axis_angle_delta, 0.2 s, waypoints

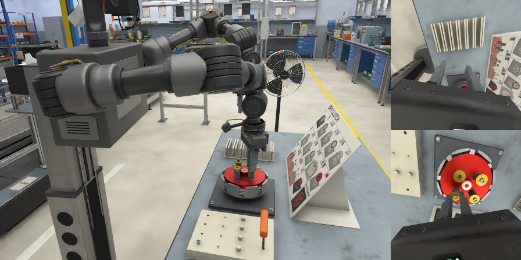R 537 -27 132, 0 0 -100, -30 95 0, 18. L 520 277 222, 0 0 -100, 90 -43 0, 46. Base. Camera 493 -869 575, -15 92 -36, 99 15 -2

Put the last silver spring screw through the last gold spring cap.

right position: 0.0 0.0 0.6; rotation: 0.05 0.02 1.00 0.3
base: 0.0 0.0 0.0
